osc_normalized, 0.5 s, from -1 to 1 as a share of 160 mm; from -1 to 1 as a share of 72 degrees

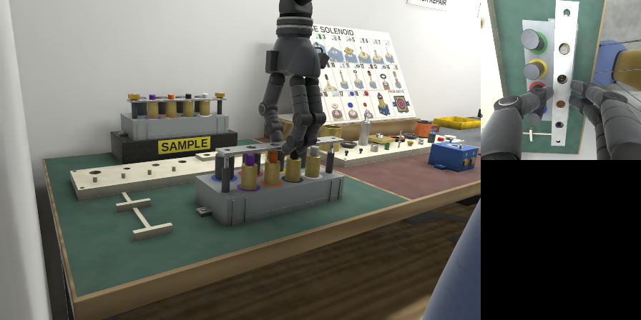R 531 -8 130, 0 0 -100, -100 0 0, 26, tips 0 -24 176, 15 25 177, -15 25 177. Base. Camera 55 386 268, 81 -51 -28, -52 -85 4

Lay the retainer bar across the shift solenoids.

[0.004, 0.000, -0.062, 0.000, 0.000, 0.000, 0.85, 0.000, 0.000, 0.000, 0.000, 0.000, 0.000, 0.000, 0.000, 0.000, 0.000, 0.000, 0.000]
